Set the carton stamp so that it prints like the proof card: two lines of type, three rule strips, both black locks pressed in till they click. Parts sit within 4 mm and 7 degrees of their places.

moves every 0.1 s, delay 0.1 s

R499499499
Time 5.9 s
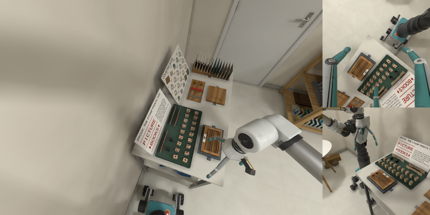C557 R567669286500600500402500520175t500404700i583548700m417548700e615590211

R498499500500495500500t500506500i495497500m505497500
R498499501500488500500t500512500i490494500m510494500
R498499502500475500500t500512500i490494500m510494500
R498499503500464500500t500511500i491495500m509495500
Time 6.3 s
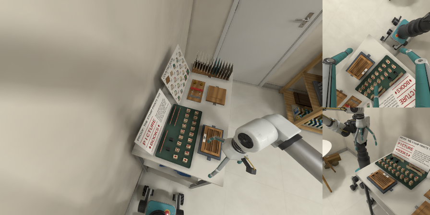C557 R567669287500600500401500511160t500414700i575543700m425543700e615590212

R497499504500454500500t500511500i490495500m510495500
R497499505500448500500t500511500i491495500m509495500e515518515
R496499505500445500500t500511500i491495500m509495500e515519515
R497499505500444500500t500511500i491494500m509494500e514518515
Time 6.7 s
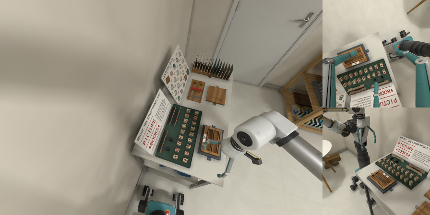C557 R566669288500600499409499458133t500428700i563537700m437537700e618594216

R497499505501446500500t500511500i491494500m509494500e511516513
R496498504501448500500t500511500i490494500m510494500e510514512
R497499504500455500500t500511500i490495500m510495500e509513510
R497499503500465500500t500511500i490495500m510495500
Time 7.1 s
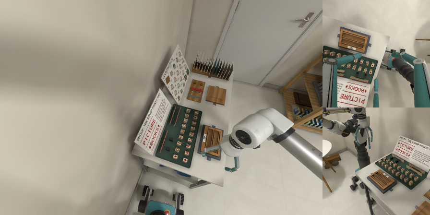C557 R565669290500600500453500412104t500443700i551529700m449529700e622599221

R498499502500478500500t500512500i490494500m510494500
Rt500512500i490494500m510494500
Rt500512500i490494500m510494500
Rt500512500i489494500m511494500
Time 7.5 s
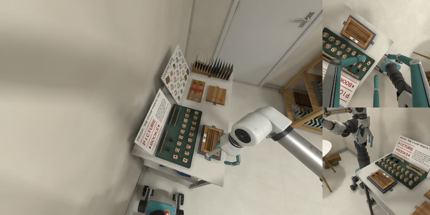C557 R565669291500600500477500403074t500458700i538522700m462522700e622601223

Rt500512500i489494500m511494500
Rt500512500i489494500m511494500
Rt500506500i490494500m510494500
Rt500504500i495497500m505497500
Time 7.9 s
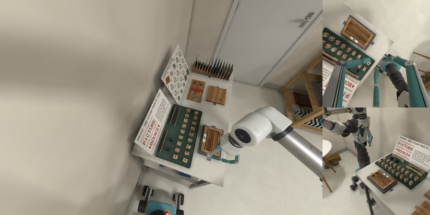C557 R565669291500600500477500403043t500474700i525514700m475515700e622601223

R497498498t500506498i495497498m505497498
Rt500502500i499499500m501499500
hold
hold
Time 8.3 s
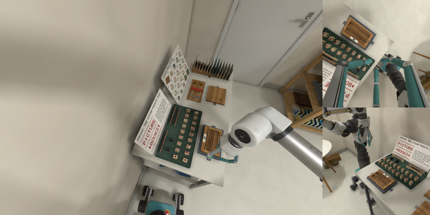C557 R565668291500600500477500403032t500478699i520511699m480511699e622601223

Rt500499500
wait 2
R500498499
R501498499501499500500
R504497499
R507496500502499501500e505505491
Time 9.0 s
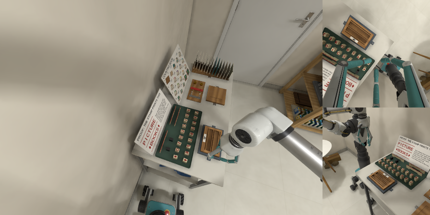C557 R565668291500600500477500403034t500477700i520511700m480512700e623601223

R511495500502499501500e506506487
R514495500503499502500e507507483
R517495499503498502500e508509481
R520494499504498502500e509511478
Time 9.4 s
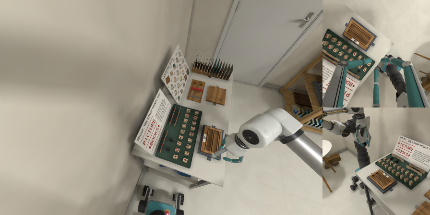C557 R570667291498600503479502402034t500477700i520511700m480512700e624602219

R522494498504497502500e510513477
R524494497505497503500e511517475
R526495497505496504500e511518473
R527495497506495504500e512521472
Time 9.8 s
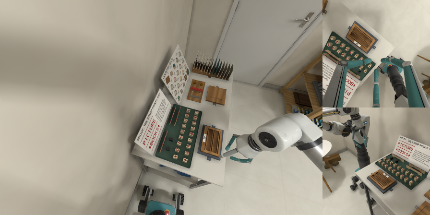C557 R578665291494600508482506402034t500477700i520511700m480512700e627606212

R528497497506494504500e512524473
R528498496507493504500e512527473
R528501496507492505500e513531474
R527502497508491506500e513534476
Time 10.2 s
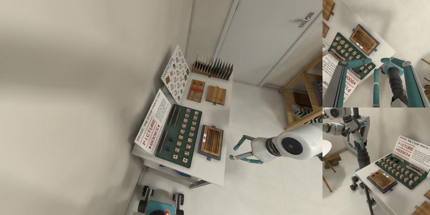C557 R587665291487598515489513402034t500477700i520511700m480512700e631613202

R526505498508489506500e513537479
R523507499509488506500e512540482
R520510501510486505500e512543486
R517512504511485505500e512546491
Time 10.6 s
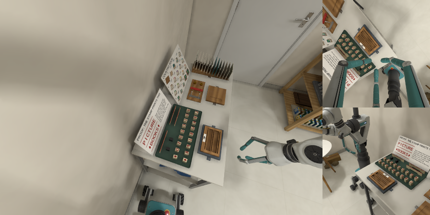C557 R596667291477595522500523403034t500477700i520511700m480512700e634624194

R513513507511483505500e511545497
R508515510511482505500e510545503
R502516514512480504500e510547509
R497516517513478503500e509546515
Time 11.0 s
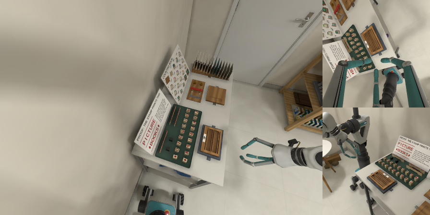C557 R599671294465589529518536408034t500477700i520511700m480512700e638639192

R491515521513476502500
R486515525513475501500
R481513528513474501500e505529530
R476511529514473499500e502521530
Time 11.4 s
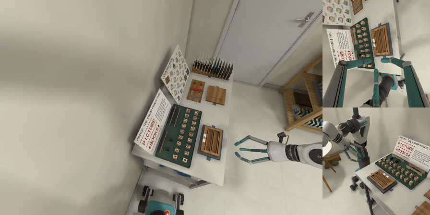C557 R596677302454583531541550424034t500477700i520511700m480512700e641656200

R472507530515472498500e501513532
R466507532516470497500e499514541
R464506532515471496500e498510542
R461504531514471494500e496505546
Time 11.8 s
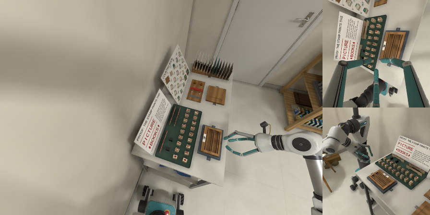C557 R586680312446579527563560451034t500477700i520511700m480512700e641663213

R459503529513471493500e494499548
R456502529511471492500e492494550
R455502527510472491500e489489551
R455503524508473490500e487484549
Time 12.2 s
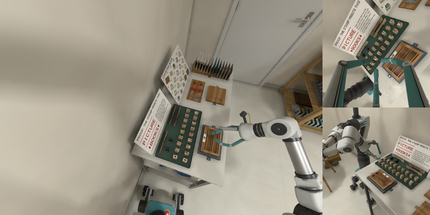C557 R572682322444580519579559486034t500477700i520511700m480512700e639664230

R456503522507474489500e484479549
R458504519506474488500e482474546
R462503518505476487500e480471544
R466503515504477486500e478467540
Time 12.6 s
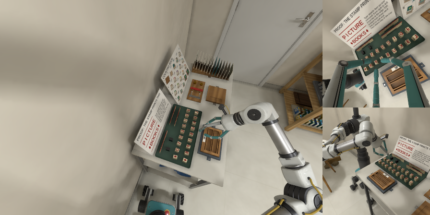C557 R558684329450586509586548518034t500477700i520511700m480512700e634657248

R471502513503479486500e477466536
R475501512503481485500e477464530
R480500511503483485500e477466526
R485499510503485485500e477466522
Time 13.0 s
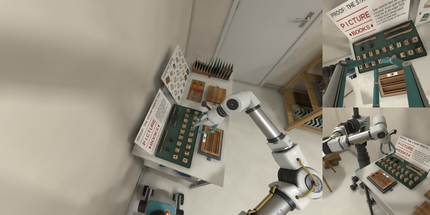C557 R549686333464593501585532541034t500477700i520511700m480512700e626645262

R490498508503486485500e478468518
R493497507502488486500e479468514
R496496507502489487500
R498495507501491488500e481473509
